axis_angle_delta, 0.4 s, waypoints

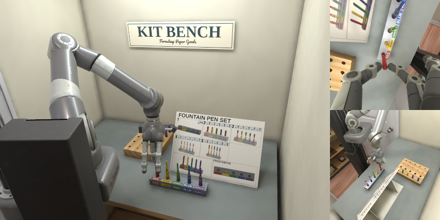R 346 -203 152, -7 1 -100, -100 6 7, 15, tips 0 -21 175, 30 106 170, 0 18 178, -30 105 171. Base. Camera -603 -365 875, 89 10 -45, 8 -100 -6

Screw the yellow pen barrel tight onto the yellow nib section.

position: 1.0 1.0 3.6; rotation: -0.01 -0.03 1.00 4.9; gripper: 3.2; thumb: 0.0 -0.9 0.0; index: 0.0 1.5 -1.1; middle: 0.0 1.0 0.0; ring: 0.0 1.6 -1.2
base: 0.0 0.0 0.0
